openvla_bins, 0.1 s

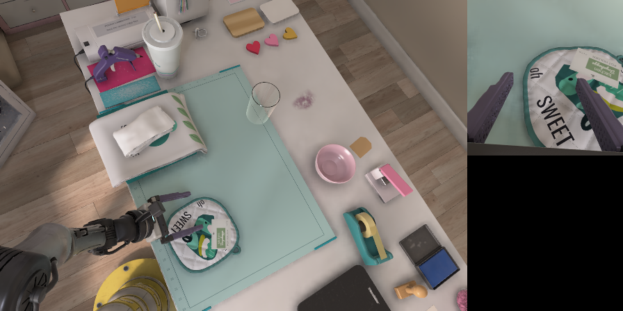R -108 144 774, 65 -6 76, 38 89 -26, 80. Camera 828, 13 -33 -93

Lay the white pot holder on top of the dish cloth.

128 130 133 128 128 128 255
